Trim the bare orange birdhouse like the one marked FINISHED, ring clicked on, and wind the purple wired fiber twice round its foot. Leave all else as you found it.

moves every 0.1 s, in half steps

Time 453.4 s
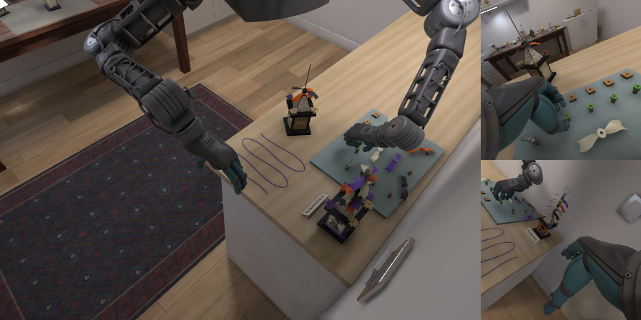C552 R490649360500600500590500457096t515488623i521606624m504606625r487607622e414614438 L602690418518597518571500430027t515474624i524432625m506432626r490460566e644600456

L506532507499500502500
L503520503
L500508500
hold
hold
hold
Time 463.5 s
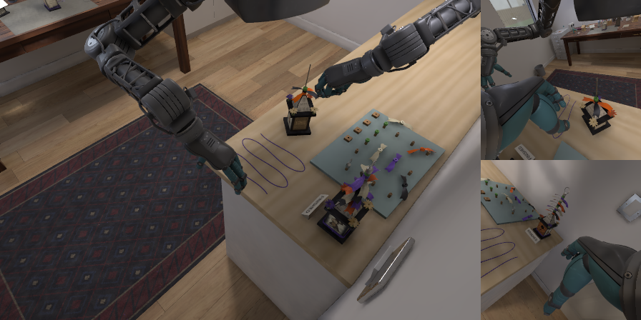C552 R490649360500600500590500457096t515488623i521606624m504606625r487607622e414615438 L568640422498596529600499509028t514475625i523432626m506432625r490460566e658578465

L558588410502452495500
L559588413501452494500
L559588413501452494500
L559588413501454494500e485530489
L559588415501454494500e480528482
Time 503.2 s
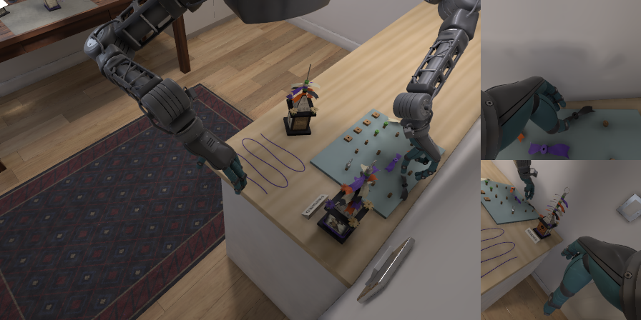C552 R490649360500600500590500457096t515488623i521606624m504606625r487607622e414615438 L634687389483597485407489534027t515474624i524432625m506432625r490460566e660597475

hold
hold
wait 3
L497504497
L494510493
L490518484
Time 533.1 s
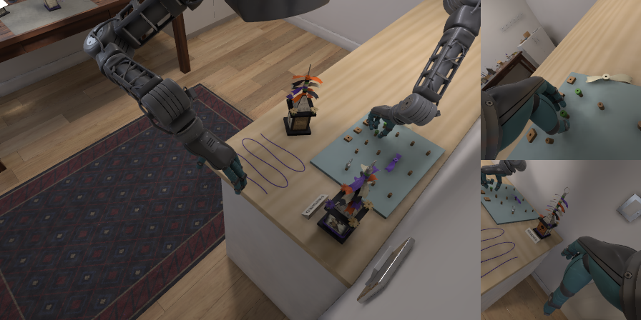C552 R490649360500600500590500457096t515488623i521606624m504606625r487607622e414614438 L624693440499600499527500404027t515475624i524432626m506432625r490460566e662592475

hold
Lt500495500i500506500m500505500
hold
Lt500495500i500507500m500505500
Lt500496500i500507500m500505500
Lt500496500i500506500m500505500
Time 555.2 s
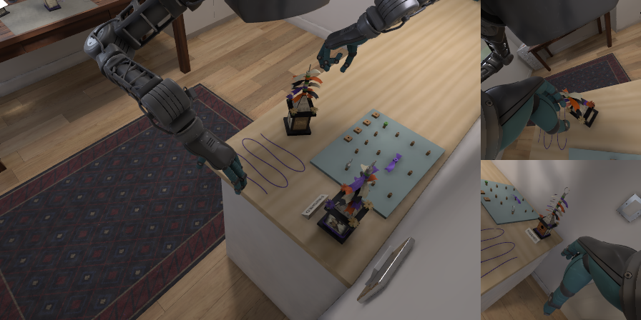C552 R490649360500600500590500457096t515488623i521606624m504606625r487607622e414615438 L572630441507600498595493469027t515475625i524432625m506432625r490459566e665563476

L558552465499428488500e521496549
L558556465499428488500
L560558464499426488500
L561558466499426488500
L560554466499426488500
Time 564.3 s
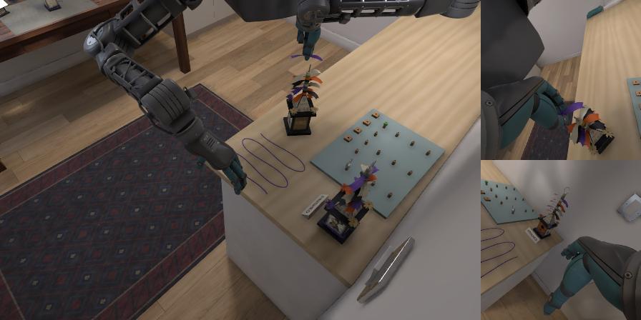C552 R490649360500600500590500457096t515488623i521606624m504606625r487607622e414614438 L552628456499600499480498402008t515465624i524442625m507442625r490459562e630576440

L498510504504510502500e493510497
L499506502
L500502500
L500500500500500500500
Lt499497500
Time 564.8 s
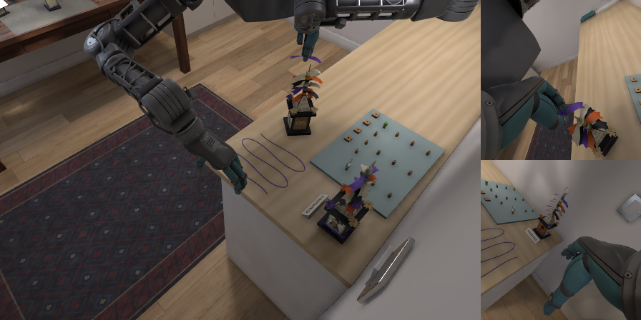C552 R490649360500600500590500457096t515488623i521606624m504606625r487607622e414614438 L551629456498600500476500403008t515465624i524442625m507442625r490459562e629577440

hold
hold
hold
hold
L504500495
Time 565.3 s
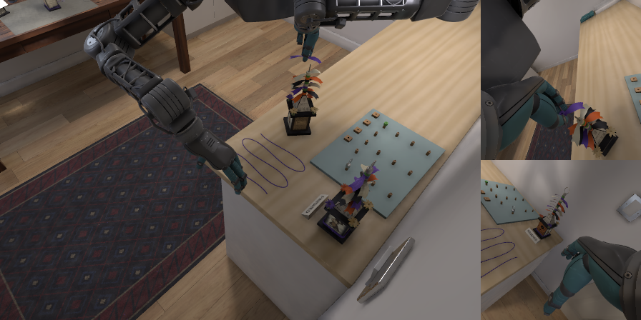C552 R490649360500600500590500457096t515488623i521606624m504606625r487607622e414614438 L551629456498600500476500403008t514465625i524442625m507442625r490459562e629577440

L509502489
L516504483
L517506481
L514506484498500499500
L509506491t501497499m500502500
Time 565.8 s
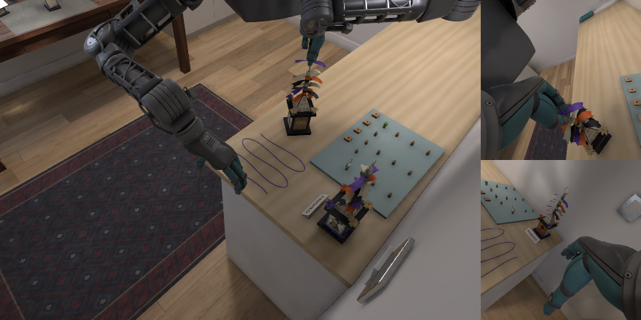C552 R490649360500600500590500457096t515488623i521606624m504606625r487607622e414614438 L555631452498600500476499403008t514465625i524442625m507442625r490459562e632578442

L503508497
L501508503
L498506504
L498506504
L500506500
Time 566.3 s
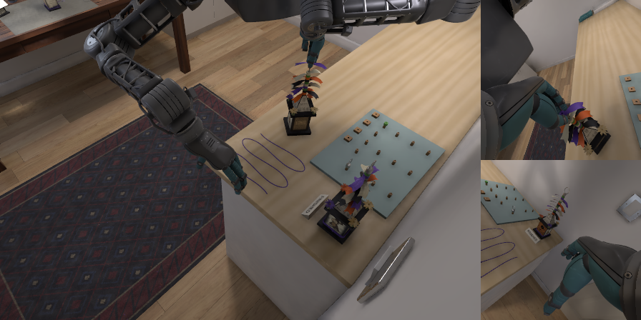C552 R490649360500600500590500457096t515488623i521606624m504606625r487607622e414614438 L555633453499600500476499403008t515465625i524442625m507442626r490459562e632579442

hold
L501502498
hold
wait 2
L500502500
L500506500
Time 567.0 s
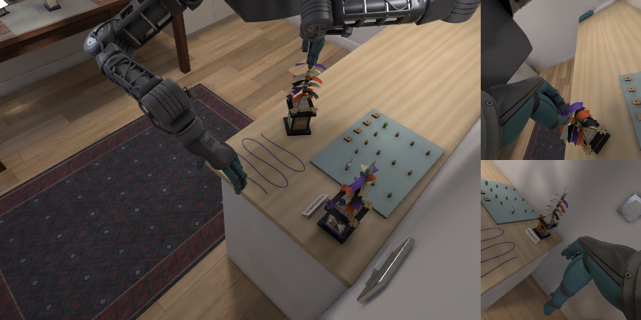C552 R490649360500600500590500457096t515488623i521606624m504606625r487607622e414614438 L555633452499600500476499403007t515465625i524442625m507442626r490459562e632579442

L497516501
L497524501
L500522500
L500516500
L500510500
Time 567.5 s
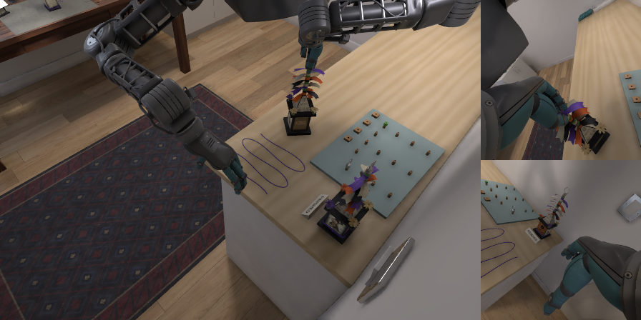C552 R490649360500600500590500457096t515488623i521606624m504606625r487607622e414614438 L555638452499600500476499403007t515465625i524442625m507442626r490459562e632582442

hold
hold
hold
Lt501499500i500501500m500501500
Lt500499500i500499500m500501500
Lt500502500i500498500m500498500
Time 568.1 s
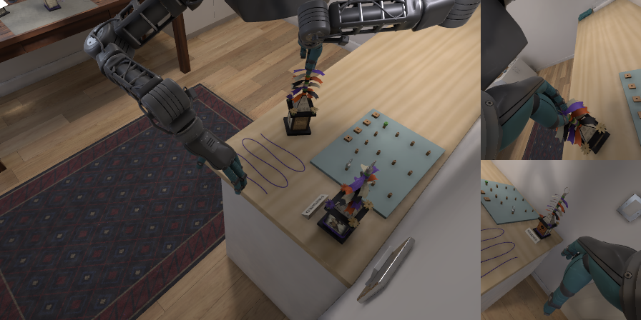C552 R490649360500600500590500457096t515488623i521606624m504606625r487607622e414614438 L555638453499600500476499403008t515465625i524442626m507442626r490459562e632582442

Lt500504500i500495500m500495500
Lt500510499i500491500m500489499r500500501
Lt500508500r500500502
Lm500495500r500500503
hold
hold
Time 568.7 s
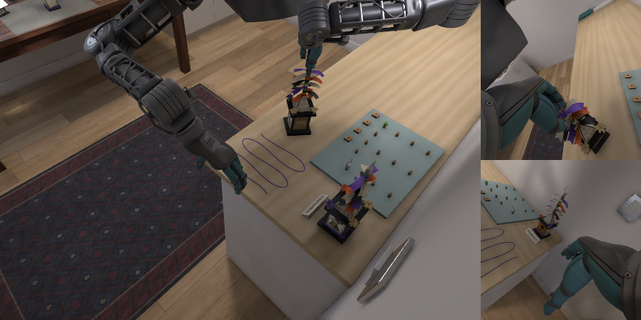C552 R490649360500600500590500457096t515488623i521606624m504606625r487607622e414614438 L555638453499600499476499403027t515475625i524432625m507432626r490459565e632582442

hold
L500498500
L500494500r500501501e503488499
L503482499
L503466499
L513458500501496498500
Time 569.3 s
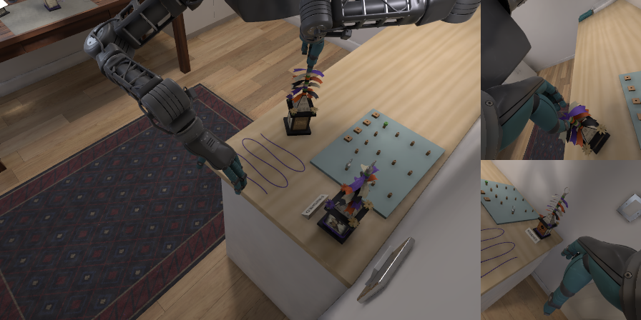C552 R490649360500600500590500457096t515488623i521606624m504606625r487607622e414614438 L556633452499600500476499403027t515475625i524432625m507432626r490460566e632579442

L533460500502488496500
L560480499502478495500
L583510496503470493500
L598540496504462491500e587506575
L604562493504460491500e583514584
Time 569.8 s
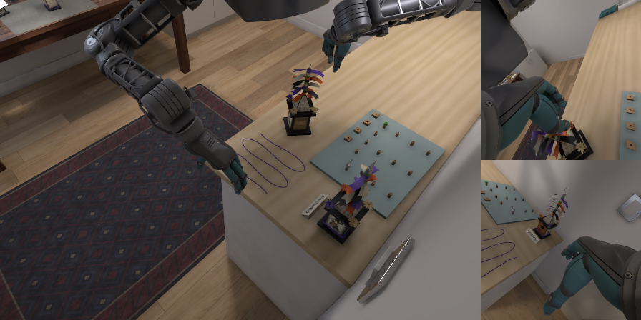C552 R490649360500600500590500457096t515488623i521606624m504606625r487607622e414614438 L576635452504600503502502400027t515475625i524432625m507432626r490460566e649577454

L603576490503460493500e576524589
L601584491502460495500e563524588
L598586492501460498500
L598586492500460500500
L600586493497462501500
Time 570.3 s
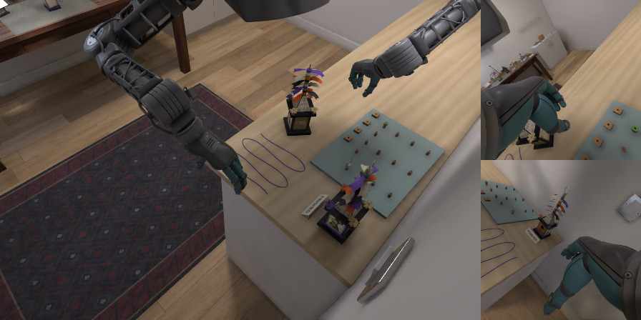C552 R490649360500600500590500457096t515488623i521606624m504606625r487607622e414614438 L603658449505600507539504408027t515475625i524432625m507432626r490460566e665584478

L600586493495462502500
L599586495494462504500e522512572
L597584496494462504500
L587576498492466503500
L569566498492474503500
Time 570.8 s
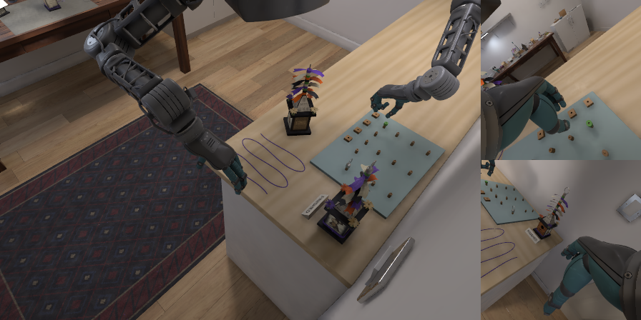C552 R490649360500600500590500457096t515488623i521606624m504606625r487607622e414614438 L628680448500600502567501426027t515475625i524432625m507432626r490460566e670589495

L547548499495482502500
L523528497
L510514498498496499500
hold
hold
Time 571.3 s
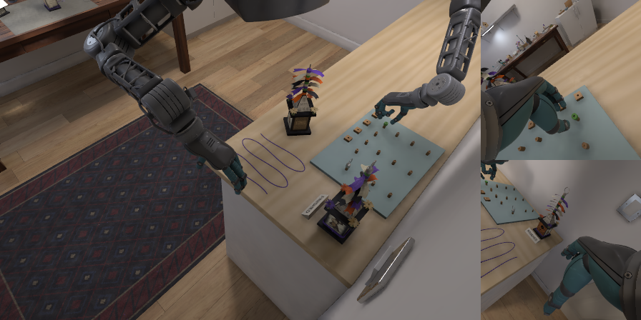C552 R490649360500600500590500457096t515488623i521606624m504606625r487607622e414614438 L633685448500600500571500430027t515475625i524432625m507432626r490460566e670591498

hold
hold
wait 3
L504508502
L508516506
L511528509
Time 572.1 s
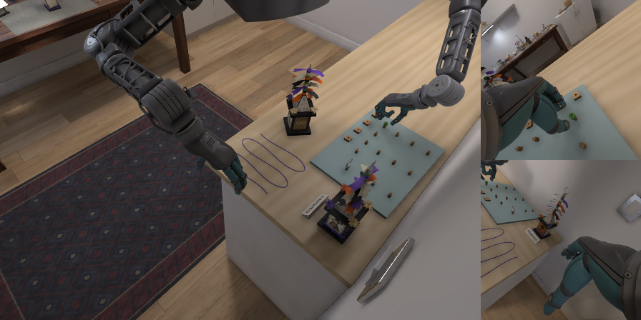C552 R490649360500600500590500457096t515488623i521606624m504606625r487607622e414614438 L634688449500600500571500430027t515475625i524432625m507432626r490460566e670592498

L513536510498500499500
L510530507
L505518502e499500493
hold
hold
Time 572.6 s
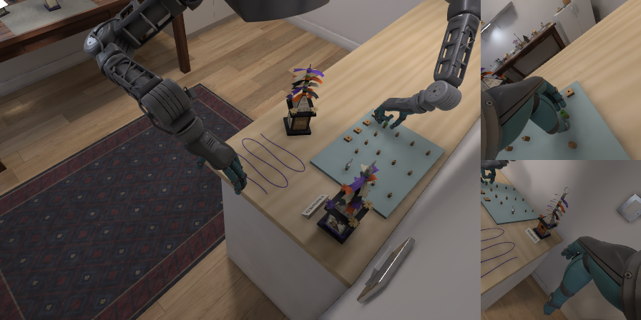C552 R490649360500600500590500457096t515488623i521606624m504606625r487607622e414614438 L636693450500600499571499430027t515475625i524432625m507432626r490460566e669593498

hold
Lt500494500i500505500m500506500
hold
L500502500t500494500i500506500m500506500
Lt500494500i500506500m500506500
Lt500495500i500506500m500506500
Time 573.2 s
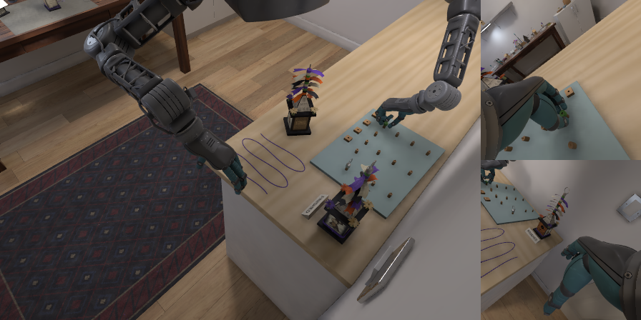C552 R490649360500600500590500457096t515488623i521606624m504606625r487607622e414614438 L636693450500600499571499430012t515467625i524440626m507440626r490460566e669593498

Lt500495500i500506500m500506500
Lt500494499i500506499m500507499
Lt500497499i500502499m499502499
Li499501499r500499499
Lt501497499r500499498
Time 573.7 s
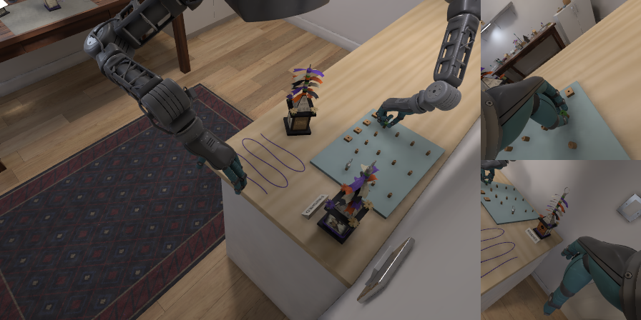C552 R490649360500600500590500457096t515488623i521606624m504606625r487607622e414614438 L636693450500600499571499430007t515465625i524442625m506444626r490460566e669593498

hold
hold
L500494500
L498488499
L493474501500502500500
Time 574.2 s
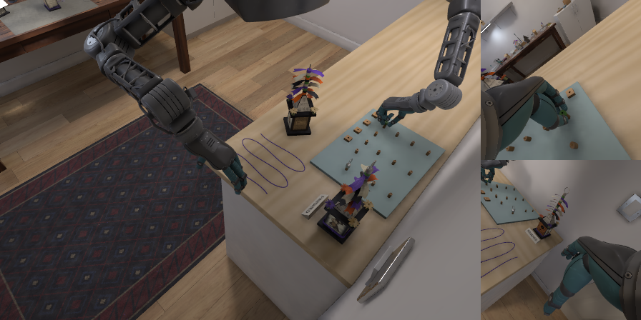C552 R490649360500600500590500457096t515488623i521606624m504606625r487607622e414614438 L635692450500600499571499430007t515465625i524442626m506444626r490459564e670593498

L486458502500504500500
L466436502503510499500
L446420502504514500500
L425408501506520501500
L411402503506524501500e498476466
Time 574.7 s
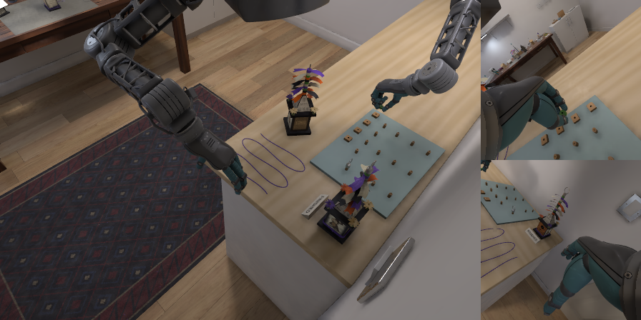C552 R490649360500600500590500457096t515488623i521606624m504606625r487607622e414614438 L622672451500600502562502421007t515465625i524442626m506444626r490459564e671588498

L402400504504526500500e494474451
L401400505504526500500e490478445
L402400508504526500500e486478439
L404400509502526501500e476476427
L402400508502528501500e471470419
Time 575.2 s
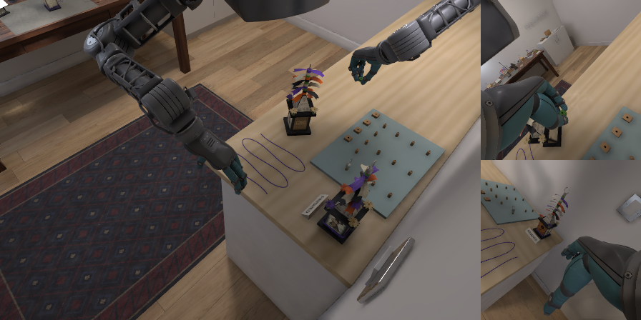C552 R490649360500600500590500457096t515488623i521606624m504606625r487607622e414614438 L595644452502600504540503409007t515465625i524442626m506444625r490459564e668581483

L401404510500526500500e461468412
L395414509497526501500e450472407
L388430509497526503500e432478399
L382458503497524503500e415482393
Re500504500 L382482499497520503500
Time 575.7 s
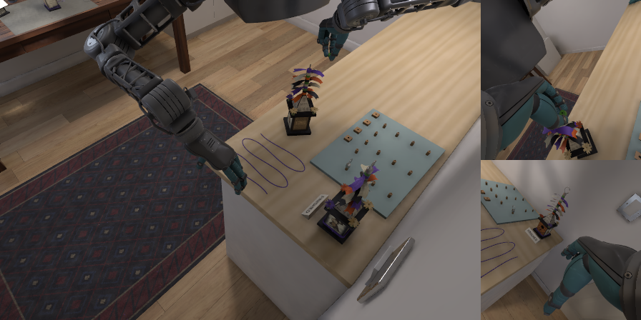C552 R490650360500600500590500457096t515488623i521606624m504606625r487607622e414615438 L566627454502600501518501402007t515465625i524442626m506444625r490459564e651574456

L396502497497516503500
L421514495497512503500
L455520497497506501500
L481512498
L496506498499502502500
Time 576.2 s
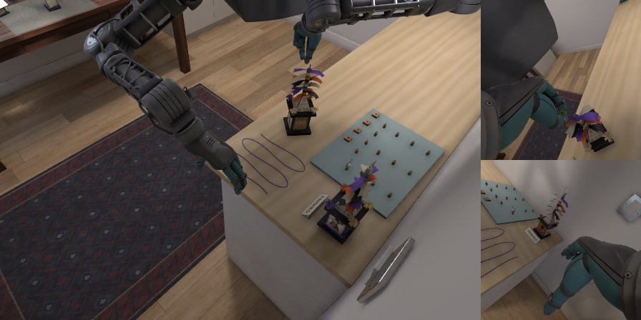C552 R490649360500600500590500457096t515488623i521606624m504606625r487607622e414614438 L551629453501600499510499401007t515465625i524442626m506444625r490459564e635574443

hold
hold
L500500500
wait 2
L507502499
L513506495501500498500
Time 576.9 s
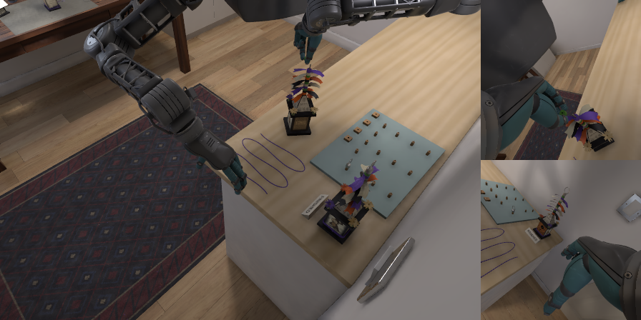C552 R490649360500600500590500457096t515488623i521606624m504606625r487607622e414614438 L552629453501600499509499400007t515465625i524442626m506444625r490459564e636575443

L520510494
L520512494503498499500
L512512497
L504510502
L498508504
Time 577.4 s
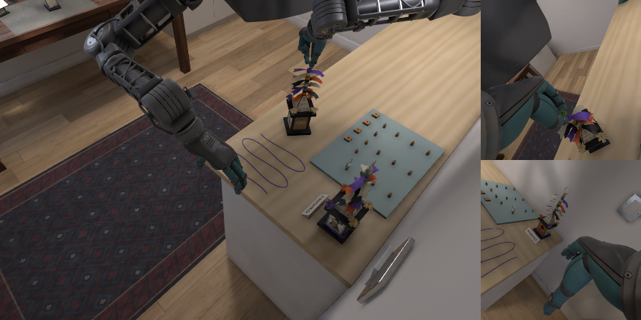C552 R490649360500600500590500457096t515488623i521606624m504606625r487607622e414614438 L555632452501600500510500401007t515465625i524442626m506444625r490459564e638576445

L499508502
L500506500
L500504500
hold
hold
hold
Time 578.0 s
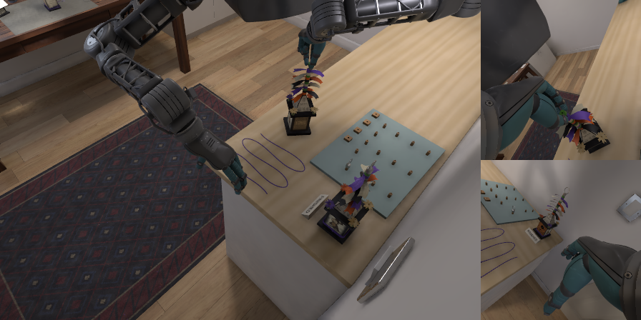C552 R490649360500600500590500457096t515488623i521606624m504606625r487607622e414614438 L555633453501600500510500401007t515465625i524442626m506444625r490459564e638577445

L501502498
L501504498
L501508498
L500512500498502499500
L500512500
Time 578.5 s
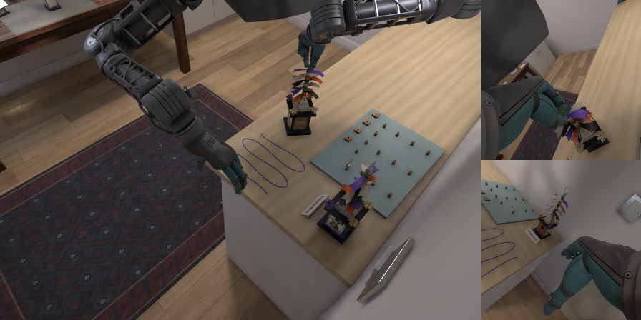C552 R490649360500600500590500457096t515488623i521606624m504606625r487607622e414614438 L555635452502600499509499400007t515465625i524442626m506444625r490459564e638578445

L500510500500500500500
hold
hold
hold
Lt500499499i500501499
Lt500501500i500501500
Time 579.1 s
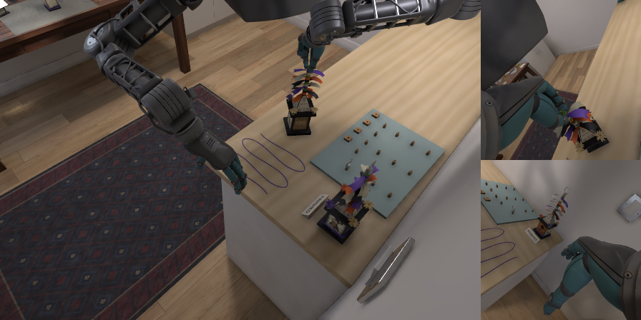C552 R490649360500600500590500457096t515488623i521606624m504606625r487607622e414614438 L555636452501600500510500400007t515465625i524442625m506444625r490459564e638579445

Lt500502500i500498500m500498500
Lt500504500i500495500m500495500
Lt500510500i500489500m500488500
Lt500508500i500491500m500487500r500500501
Lt500505500i500495500m500492500
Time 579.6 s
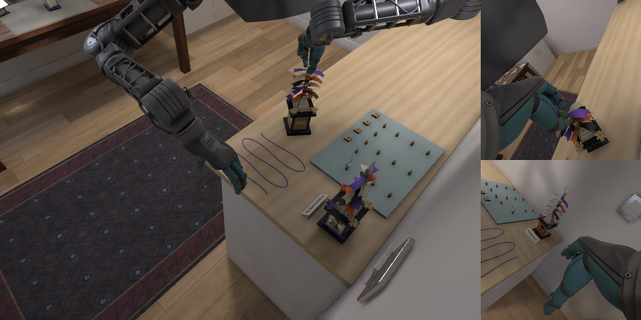C552 R490649360500600500590500457096t515488623i521606624m504606625r487607622e414614438 L555636452502600500510500400025t515473625i524433625m506434625r490459564e638579445

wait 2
Lr500501501
L500498500
L500494500
L501482498500498500500
L502466495500496500500
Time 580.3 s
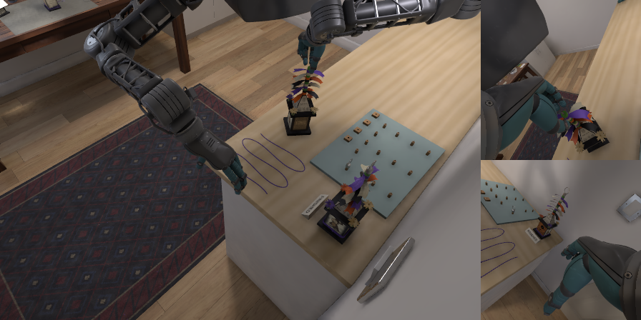C552 R490649360500600500590500457096t515488623i521606624m504606625r487607622e414614438 L555635452501600500510500401028t515475625i524432625m506431625r490460566e638578445

L508462477502492501500
L514470456504486500500e512486508
L523496436506478501500e518496513
L532530420506472501500e519514515
L541562415504472500500e518526515
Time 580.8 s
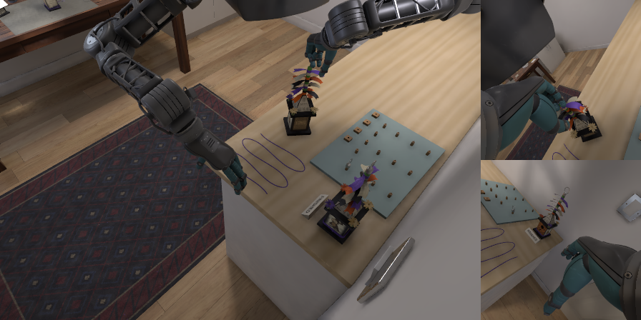C552 R490649360500600500590500457096t515488623i521606624m504606625r487607622e414614438 L560632439501600504526504404028t515475625i524432625m506431625r490460566e642577448

L544580419500474500500
L548590423498474499500
L551592427498474499500
L553592427496474500500e502536510
L553590427496474500500e496532505
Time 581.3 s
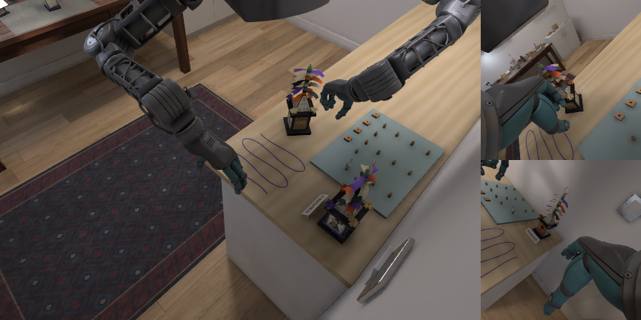C552 R490649360500600500590500457096t515488623i521606624m504606625r487607622e414614438 L573655418500600504549504413028t515475625i524432625m506431625r490460566e643587451

L554590426496474500500e490534502
L551588427494474499500
L544580437494478499500
L536568450496482498500
L525550465496488498500
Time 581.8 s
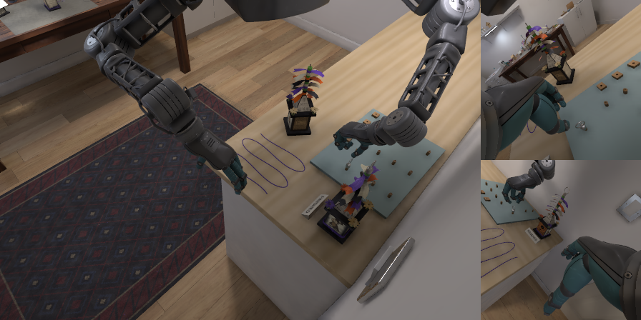C552 R490649360500600500590500457096t515488623i521606624m504606625r487607622e414614438 L586677401500600501566501425028t515475625i524432625m506431625r490460566e638597450

L511530481496494498500
L503514493
hold
L500500500500498500500
hold
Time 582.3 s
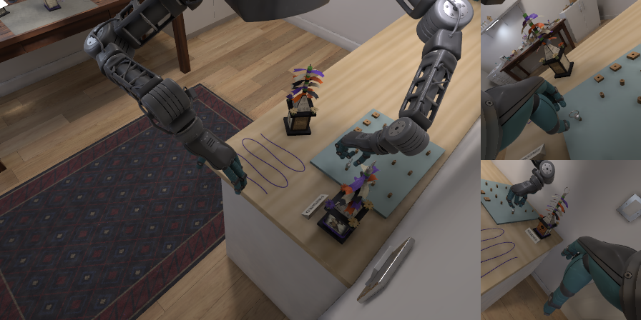C552 R490649360500600500590500457096t515488623i521606624m504606625r487607622e414614438 L588682398500600500569500427028t515475625i524432625m506431625r490460566e637599450

hold
hold
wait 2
L502506501
L505516504499500502500
L507530510e502508505
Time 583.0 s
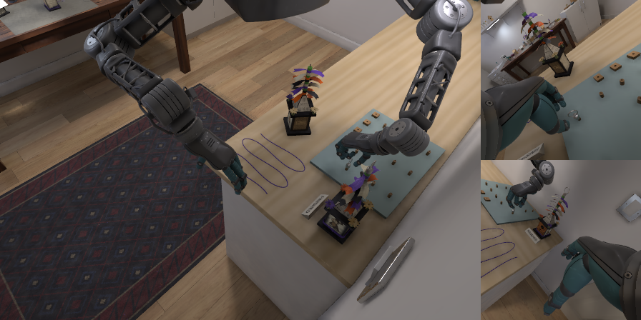C552 R490649360500600500590500457096t515488623i521606624m504606625r487607622e414614438 L588683398500600500569500428028t515475625i524432625m506431625r490460566e637600450

L510540511497500501500e501512507
L511540509e498516505
L507536508499500502500
L503526503
L502514501
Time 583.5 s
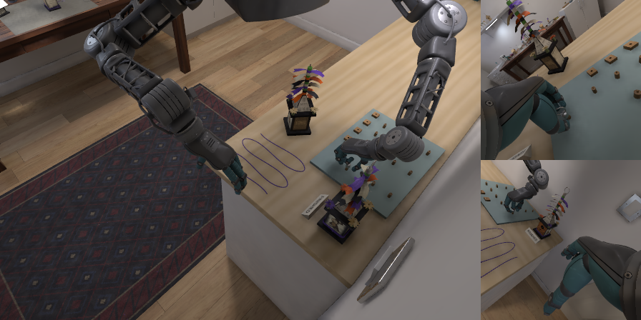C552 R490649360500600500590500457096t515488623i521606624m504606625r487607622e414614438 L590693401499600499569500428028t515475625i524432625m506431625r490460566e636604452

L500506500
hold
hold
hold
Lt500494500i500505500m501504501
hold
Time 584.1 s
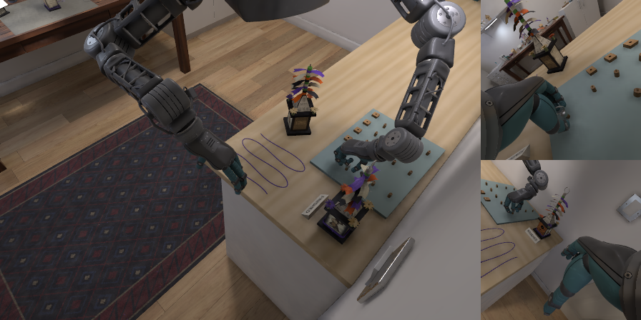C552 R490649360500600500590500457096t515488623i521606624m504606625r487607622e414614438 L590693401499600499569500428026t515474625i524433625m506432625r490460566e636605452

Lt500494500i500505500m500505500
Lt500495500i500505500m500506500
Lt500495500i500505500m500506500
Lt500495500i500505500m500505500
Lt500495500i500506500m500506500
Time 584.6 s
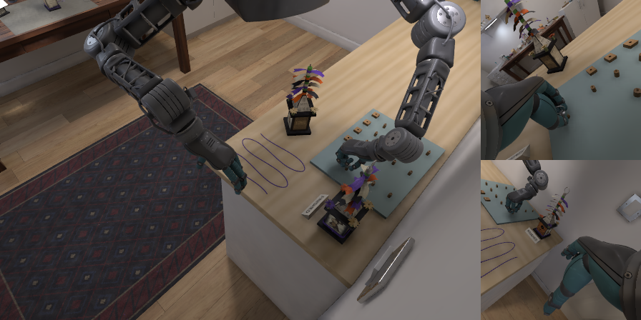C552 R490649360500600500590500457096t515488623i521606624m504606625r487607622e414614438 L590693401499600499569500428009t515465625i524441626m506441626r490460566e636605452

Lt500499500i500501500m500506500
Lm500506499
Lt501497499i499503499m500501499
Lt501495498i499504499r500500499
Lt500495499r500499498
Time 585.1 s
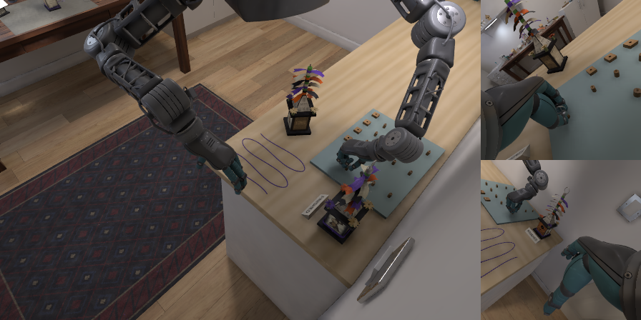C552 R490649360500600500590500457096t515488623i521606624m504606625r487607622e414614438 L590693401499600499569500428006t515465625i524442626m507445625r490460566e636605452

hold
hold
L500496500
L500488500
L497472503500502500500
